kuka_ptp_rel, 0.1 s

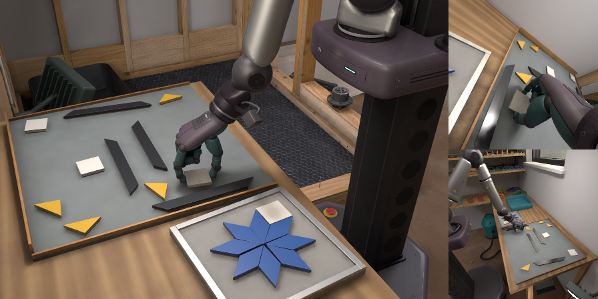R joints -23 48 -8 118 34 -22 -5, 507 89 27, 0 0 -100, 98 -19 0, 29, tips 15 17 124, 15 78 125, 7 44 70, -10 40 62, -21 39 56. Torso joints 691. Base. Camera 794 858 650, -34 -75 -57, -91 41 0

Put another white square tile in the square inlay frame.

PTP_REL {A1 -1.48, A2 -1.26, A3 -1.22, A4 0.04, A5 1.34, A6 1.46, A7 -1.00}
GRIP(14.2)
SET_middle({middle_x 0.0, middle_y 0.0, middle_z -1.2})
